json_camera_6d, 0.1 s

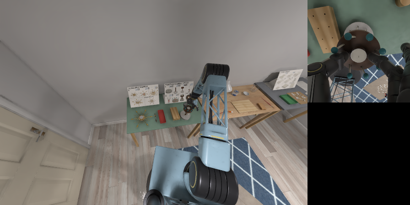R 428 62 1247, 0 60 80, 100 3 -2, 43, tips 0 -35 176, 30 100 174, 0 32 178, -30 100 173. Base. Camera 2010, 0 -61 -79
{"arm": {"position": [0.428, 0.062, 1.247], "rotation": [0.039, -0.796, 0.604, 0.999, 0.032, -0.022], "gripper": 0.043, "thumb": [0.000, -0.035, 0.176], "index": [0.030, 0.100, 0.174], "middle": [0.000, 0.032, 0.178], "ring": [-0.030, 0.100, 0.173]}, "base": [0.000, 0.000, 0.000]}

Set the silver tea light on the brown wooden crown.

{"arm": {"position": [0.427, 0.061, 1.245], "rotation": [0.039, -0.796, 0.603, 0.999, 0.032, -0.022], "gripper": 0.043, "thumb": [0.000, -0.035, 0.176], "index": [0.030, 0.100, 0.174], "middle": [0.000, 0.032, 0.178], "ring": [-0.030, 0.100, 0.173]}, "base": [0.000, 0.000, 0.000]}
